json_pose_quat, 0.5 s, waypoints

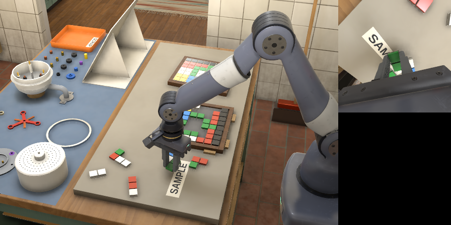R 518 71 74, 0 1 -100, 94 -33 0, 25. Base. Camera 276 1036 1035, 20 -77 -61, -97 -25 0
{"arm": {"position": [0.518, 0.071, 0.074], "rotation": [0.002, -0.816, -0.578, -0.004], "gripper": 0.025}, "base": [0.000, 0.000, 0.000]}

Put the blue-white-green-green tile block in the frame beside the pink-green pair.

{"arm": {"position": [0.501, -0.051, 0.076], "rotation": [0.006, -0.490, -0.872, -0.001], "gripper": 0.021}}
